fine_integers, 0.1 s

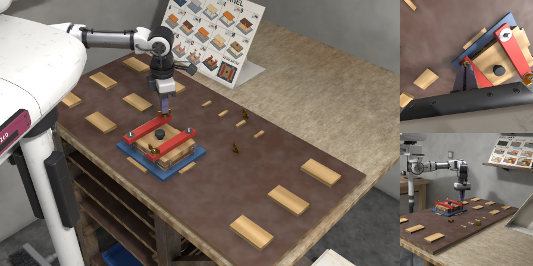R 666 -127 985, 1 1 -100, -78 -62 -1, 3. Base. Camera -378 -644 1837, 72 28 -63, 36 -93 0
66568,-12672,98526,-28229,13630,-37,331,0,0,0

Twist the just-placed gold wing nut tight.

66570,-12674,98436,-23790,20336,36,0,-3,1,-1
